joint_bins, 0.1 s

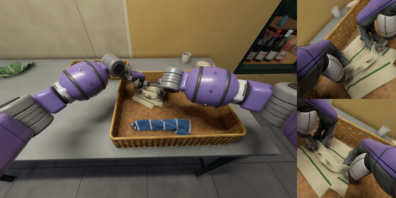R joints 100 32 -87 100 36 -73 86, 579 -52 32, 2 12 -99, 99 -14 0, 0, tips 14 43 122, 21 58 125, 4 59 125, -12 53 122. L joints 90 28 -65 79 63 -57 11, 617 41 34, -7 -10 -99, -81 58 0, 1, tips 16 -40 123, 21 -56 124, 4 -56 125, -12 -53 122. Torso joints 387. Base. Head 0 49. Camera 178 0 463, 66 0 -75, 0 -100 0

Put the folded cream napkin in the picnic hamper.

128 128 128 129 128 128 129 0 127 122 130 128 133 129 128 131 129 128 131 128 128 129 128 129 128 128 128 13 128 132 129 128 125 129 128 125 128 128 124 128 128 128 128 128 128 128
